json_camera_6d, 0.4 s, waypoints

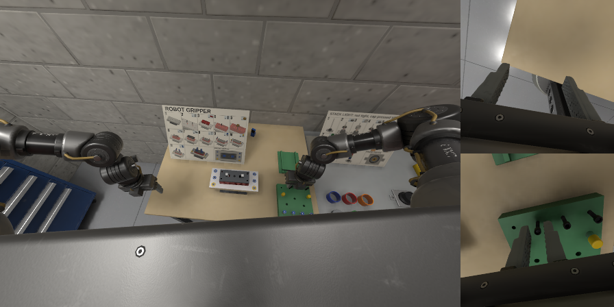R 298 156 757, 0 51 86, 100 8 -4, 20. L -334 157 653, 0 51 86, 100 -6 3, 76. Base. Camera 793, 0 -51 -86
{"right": {"position": [0.298, 0.156, 0.757], "rotation": [0.089, -0.858, 0.506, 0.996, 0.079, -0.041], "gripper": 0.020}, "left": {"position": [-0.334, 0.157, 0.653], "rotation": [-0.063, -0.859, 0.509, 0.998, -0.056, 0.029], "gripper": 0.076}, "base": [0.000, 0.000, 0.000]}

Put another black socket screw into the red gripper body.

{"right": {"position": [0.298, 0.156, 0.757], "rotation": [0.089, -0.858, 0.506, 0.996, 0.079, -0.042], "gripper": 0.000}, "left": {"position": [-0.334, 0.157, 0.654], "rotation": [-0.063, -0.859, 0.509, 0.998, -0.056, 0.029], "gripper": 0.076}, "base": [-0.001, 0.000, 0.000]}
